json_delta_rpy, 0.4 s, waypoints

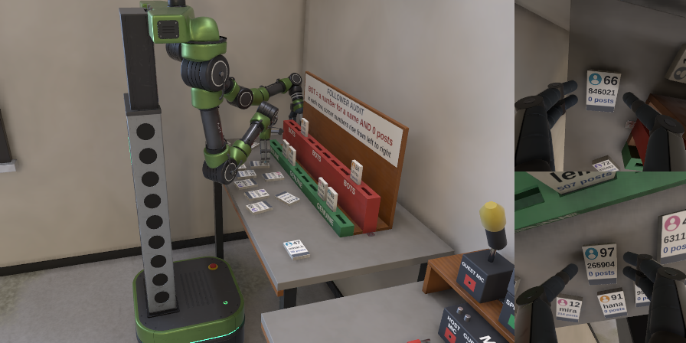R 390 92 50, 0 0 -100, -16 -99 0, 65, tips 0 -41 145, 12 41 147, -12 41 147. L 669 390 53, 0 1 -100, 9 -100 -1, 65, tips 0 42 145, 12 -40 147, -12 -40 147. Base. Camera -176 -1625 824, 27 86 -43, 96 -29 1

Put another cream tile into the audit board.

{"right": {"position": {"x": 1.3, "y": -0.2, "z": -34.4}, "rotation": {"roll": -0.7, "pitch": 0.1, "yaw": -0.5}, "grip": 0.52, "thumb": {"thumb_x": 0.0, "thumb_y": 0.2, "thumb_z": 0.0}, "index": {"index_x": 0.0, "index_y": -0.5, "index_z": 0.0}, "middle": {"middle_x": 0.0, "middle_y": -0.5, "middle_z": 0.0}}, "left": {"position": {"x": 4.3, "y": -4.5, "z": -38.4}, "rotation": {"roll": -0.4, "pitch": 0.1, "yaw": -0.3}, "thumb": {"thumb_x": 0.0, "thumb_y": -0.5, "thumb_z": 0.0}, "index": {"index_x": 0.0, "index_y": -0.6, "index_z": 0.0}, "middle": {"middle_x": 0.0, "middle_y": 0.5, "middle_z": 0.0}}, "base": {"forward": 0.0, "left": -0.1, "turn_left": 0.0}}
